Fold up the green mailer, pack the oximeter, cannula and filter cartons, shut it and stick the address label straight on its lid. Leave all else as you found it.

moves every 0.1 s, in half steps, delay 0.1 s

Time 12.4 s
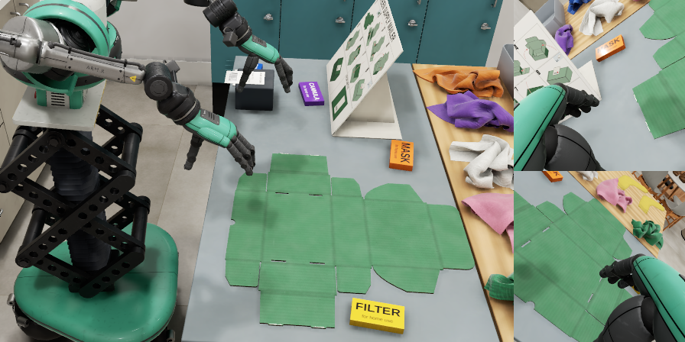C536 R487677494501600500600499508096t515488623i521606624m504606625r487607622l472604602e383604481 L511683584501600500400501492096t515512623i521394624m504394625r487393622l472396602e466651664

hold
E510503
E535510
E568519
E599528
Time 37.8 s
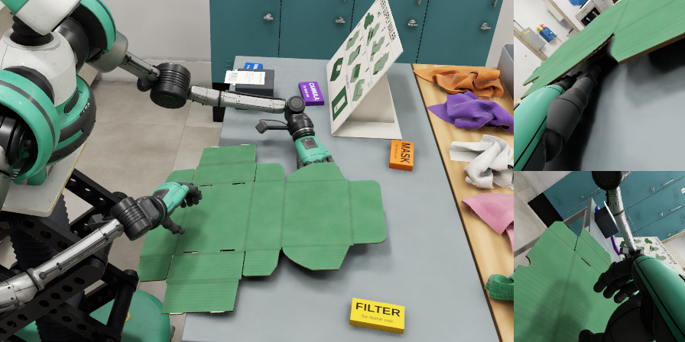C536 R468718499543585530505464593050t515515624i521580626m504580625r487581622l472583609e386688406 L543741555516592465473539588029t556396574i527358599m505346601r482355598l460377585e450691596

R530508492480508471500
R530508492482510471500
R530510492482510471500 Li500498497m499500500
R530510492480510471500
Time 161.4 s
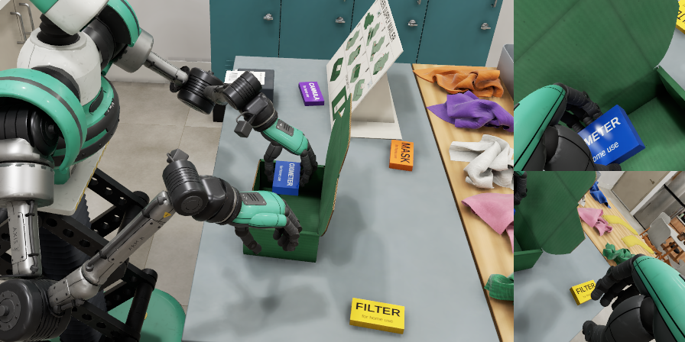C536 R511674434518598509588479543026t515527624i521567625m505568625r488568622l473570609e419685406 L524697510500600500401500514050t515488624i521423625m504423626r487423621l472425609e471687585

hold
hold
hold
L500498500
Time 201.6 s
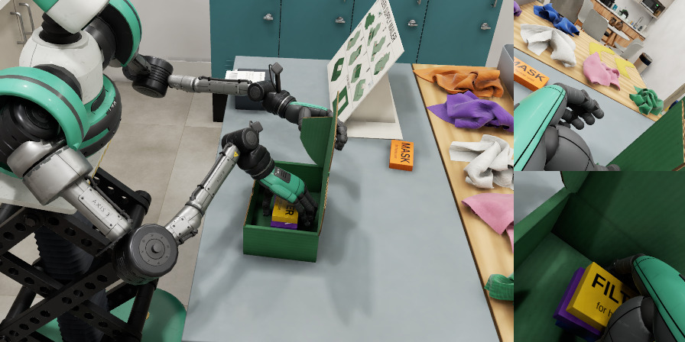C536 R524725513501600500599499486079t515500624i521593626m504594625r488594622l473595607e458690442 L547697545522532408403500477059t513490624i521415625m504416625r487415622l473413609e435697619

L504482478503530518500
Rm501504501 L504480476503528516500t503504500
L504476472501524512500t503502500
Rt503504500 L505472467499520510500
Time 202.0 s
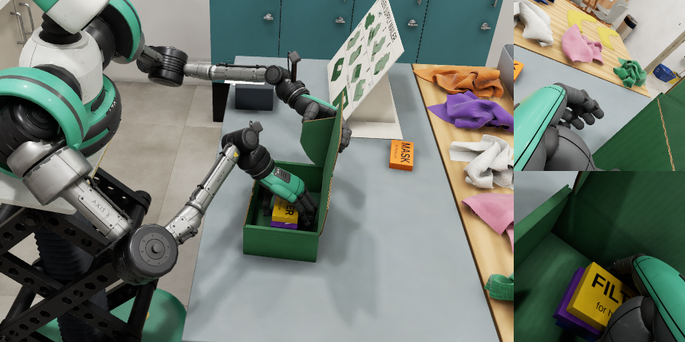C536 R524725513501600500599499486079t515500624i521593626m504594625r488594622l473595607e458690442 L546693541498536407401489498064t515495624i521415625m504416625r487415622l473413609e446690621

L505472463499518508500t503499500
L507474467498516506500t502498501
L506484479500510504500t502497501
L503496492t502497501
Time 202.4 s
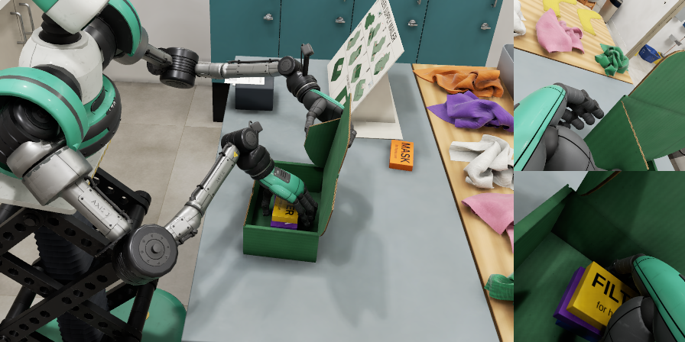C536 R524725513501600500599499486079t515500624i521593626m504594625r488594622l473595607e458690442 L546687534484534407402484511064t516495624i521415625m504416625r487415622l473413609e454688616

Rt504504501 Lt501497500
Lt501497500
Lt500497500i500502500m500503500r500503500l500502500
L506500496t499495500i500505500m500505500r500505500l500504500
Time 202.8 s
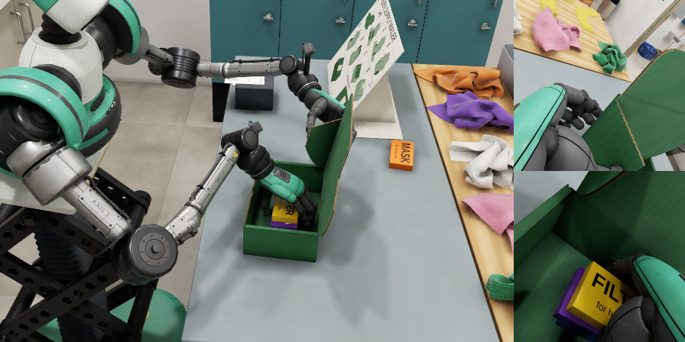C536 R524725513501600500599499486079t515500624i521593626m504594625r488594622l473595607e458690442 L546687533484535408402484511061t516492624i521415625m504416625r487415622l473413609e455688615

L509498491500500502500t499495500r500505500
L509498487i500505500m500505500r500505500l499503500
L509498487500502502500t500495500i500505500m500505500r500505500l499503500
L509498487i500505500m500505500r500505500l500504500
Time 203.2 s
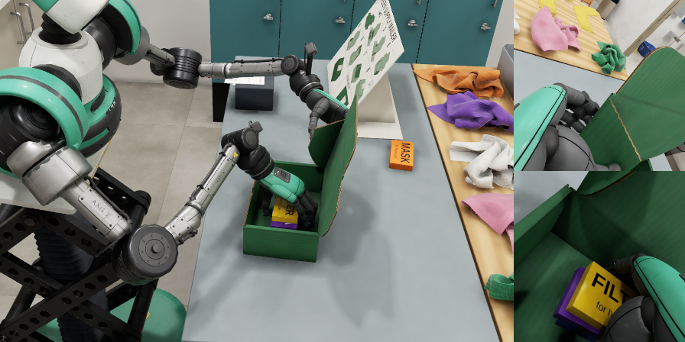C536 R524725513501600500599499486079t515500624i521593626m504594625r488594622l473595607e458690442 L547686532483535408402483511052t514489624i521421626m504422625r487421622l473417610e457688614

L509498489498502500500t501500500i500505500m500505500r500505500l500504500
L509498489i500505500m500505500r500505500l500504500
L507498489i500505500m500505500r500505500l500504500
L507498489498500502500i500505500m500505500r500505500l500504500
